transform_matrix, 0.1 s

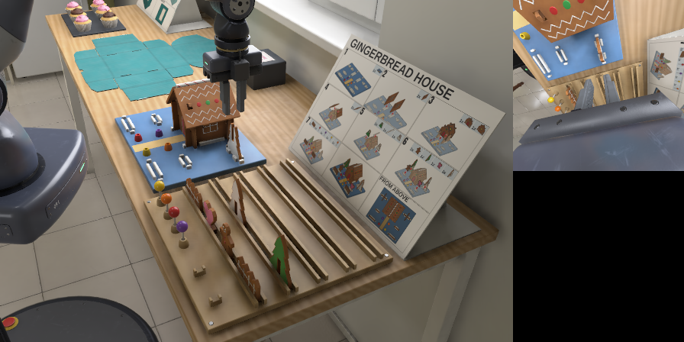R 462 235 145, -1 0 -100, 86 51 -1, 22. Base. Camera 578 -691 620, -6 82 -57, 100 8 1
matrix: -0.512 0.859 -0.005 0.462 0.859 0.512 -0.003 0.235 0.000 -0.006 -1.000 0.145; gripper: 0.022
base: 0.000 0.000 0.000

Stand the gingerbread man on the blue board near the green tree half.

matrix: -0.512 0.859 -0.007 0.465 0.859 0.512 -0.005 0.185 0.000 -0.009 -1.000 0.153
